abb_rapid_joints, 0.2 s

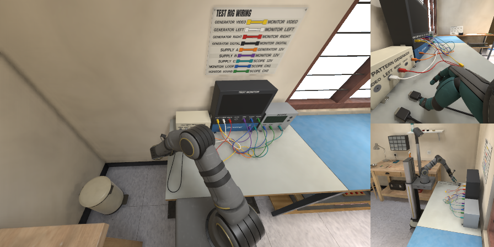R joints -27 48 18 101 104 -75 28, 491 149 61, 72 -11 -68, -15 -99 0, 25, tips 13 13 104, 13 65 105, 5 37 62. Torso joints 563. Base. Head -3 45. Camera 21 155 718, 71 -4 -71, -5 -100 0
MoveAbsJ [-27.2,47.5,17.9,100.9,104.3,-75.2,27.6], vmax, fine, tool0;
g_MoveTo 25.1;
Set_thumb [12.8,13.1,104.2];
Set_index [12.9,65.0,105.3];
Set_middle [5.0,36.6,62.1];
Set_torso [563.0];
Set_base [0.0,0.0,0.0];
Set_head [-3.0,44.9];

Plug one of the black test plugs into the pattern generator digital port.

MoveAbsJ [-26.6,48.9,17.2,99.3,103.5,-74.5,26.8], vmax, fine, tool0;
g_MoveTo 22.5;
Set_thumb [12.8,16.1,104.2];
Set_index [12.9,63.0,105.3];
Set_middle [5.0,36.6,62.2];
Set_base [0.0,0.2,0.0];
Set_head [-3.2,44.9];
